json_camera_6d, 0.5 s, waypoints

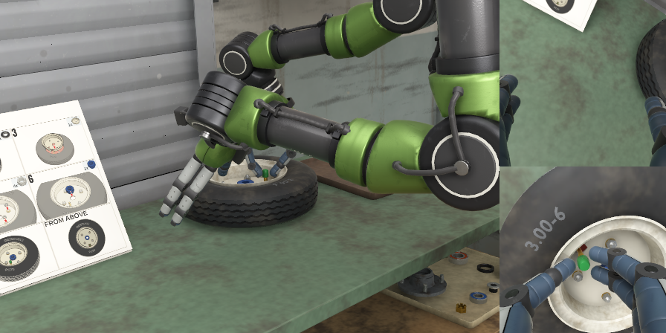R 34 4 1402, -11 95 28, -99 -10 -4, 14, tips 0 -16 146, 12 15 147, -12 15 147. L -82 38 1113, -35 67 66, 51 -45 73, 126, tips 0 76 145, 12 -74 147, -12 -74 146. Base. Camera 505, -4 -96 -29
{"right": {"position": [0.034, 0.004, 1.402], "rotation": [0.012, 0.285, -0.959, -0.994, -0.098, -0.041], "gripper": 0.014, "thumb": [0.000, -0.016, 0.146], "index": [0.012, 0.015, 0.147], "middle": [-0.012, 0.015, 0.147]}, "left": {"position": [-0.082, 0.038, 1.113], "rotation": [-0.786, -0.592, 0.179, 0.507, -0.451, 0.734], "gripper": 0.126, "thumb": [0.000, 0.076, 0.145], "index": [0.012, -0.074, 0.147], "middle": [-0.012, -0.074, 0.146]}, "base": [0.000, 0.000, 0.000]}

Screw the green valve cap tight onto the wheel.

{"right": {"position": [0.032, 0.004, 1.404], "rotation": [0.972, 0.023, -0.236, -0.236, 0.152, -0.960], "gripper": 0.015, "thumb": [0.000, -0.017, 0.146], "index": [0.012, 0.016, 0.147], "middle": [-0.012, 0.016, 0.147]}, "left": {"position": [-0.082, 0.038, 1.113], "rotation": [-0.784, -0.594, 0.182, 0.511, -0.449, 0.733], "gripper": 0.126, "thumb": [0.000, 0.076, 0.145], "index": [0.012, -0.074, 0.147], "middle": [-0.012, -0.074, 0.147]}, "base": [0.000, 0.000, 0.000]}
